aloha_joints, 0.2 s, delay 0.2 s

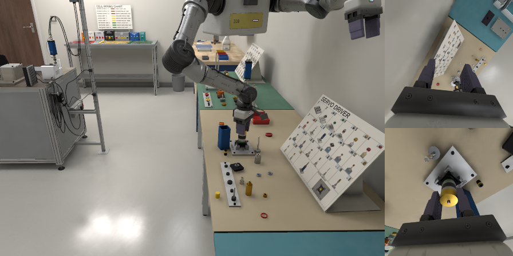R joints 49 44 -100 106 47 -65 51, 352 -203 99, 0 0 -100, 40 -92 0, 34. L joints 86 -13 -54 35 44 -90 32, 713 -76 538, 36 -3 -93, -13 -99 -2, 55. Torso joints 586. Base. Camera 1199 -976 633, -78 47 -42, 51 86 0
[1.508, -0.235, -0.935, 0.611, 0.765, -1.574, 0.565, 0.59, 0.857, 0.770, -1.746, 1.854, 0.826, -1.132, 0.892, 0.36, 0.586, 0.000, 0.000, 0.000]

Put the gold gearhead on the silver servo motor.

[1.508, -0.235, -0.935, 0.612, 0.765, -1.574, 0.565, 0.59, 0.857, 0.770, -1.746, 1.854, 0.827, -1.132, 0.892, 0.48, 0.586, 0.000, 0.000, 0.000]
